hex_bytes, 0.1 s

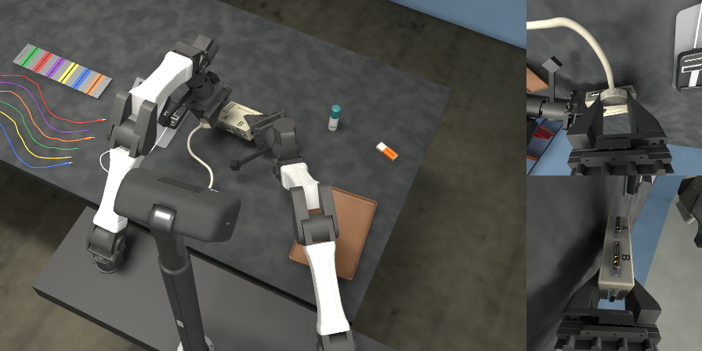R -6 1572 1070, -33 32 89, -27 -93 24, 38. L -117 1520 1033, 34 94 0, -73 26 63, 39. Camera 1634, 2 87 50, 100 -2 0

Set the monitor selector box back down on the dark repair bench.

8008008007FB7F98088F280080080080080080089C
